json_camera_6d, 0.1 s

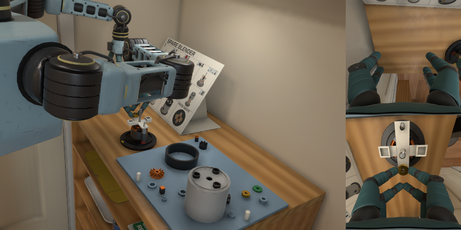R -140 -15 1098, -10 89 43, -85 14 -50, 17, tips 19 -17 130, 19 16 131, -19 6 127, -19 -7 127. L -213 -169 1245, -10 90 43, 52 42 -75, 91, tips 18 53 131, 19 -54 131, -19 -53 131, -19 53 131. Base. Camera 577, 10 -89 -44
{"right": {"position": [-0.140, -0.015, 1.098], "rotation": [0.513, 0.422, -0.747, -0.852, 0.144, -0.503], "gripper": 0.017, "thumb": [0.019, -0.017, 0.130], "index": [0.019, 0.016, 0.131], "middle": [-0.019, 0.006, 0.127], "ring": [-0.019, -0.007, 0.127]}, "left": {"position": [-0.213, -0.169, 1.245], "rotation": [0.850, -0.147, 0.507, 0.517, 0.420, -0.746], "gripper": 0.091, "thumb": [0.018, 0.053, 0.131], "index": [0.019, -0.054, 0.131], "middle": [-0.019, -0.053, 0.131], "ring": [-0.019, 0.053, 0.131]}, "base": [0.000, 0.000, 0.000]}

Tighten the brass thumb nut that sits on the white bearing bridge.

{"right": {"position": [-0.135, -0.016, 1.100], "rotation": [0.254, 0.444, -0.859, -0.962, 0.024, -0.272], "gripper": 0.002, "thumb": [0.019, -0.007, 0.127], "index": [0.019, 0.001, 0.125], "middle": [-0.019, 0.001, 0.125], "ring": [-0.019, -0.002, 0.125]}, "left": {"position": [-0.213, -0.169, 1.245], "rotation": [0.850, -0.147, 0.507, 0.517, 0.420, -0.746], "gripper": 0.091, "thumb": [0.018, 0.053, 0.131], "index": [0.019, -0.054, 0.131], "middle": [-0.019, -0.053, 0.132], "ring": [-0.019, 0.053, 0.132]}, "base": [0.000, 0.000, 0.000]}
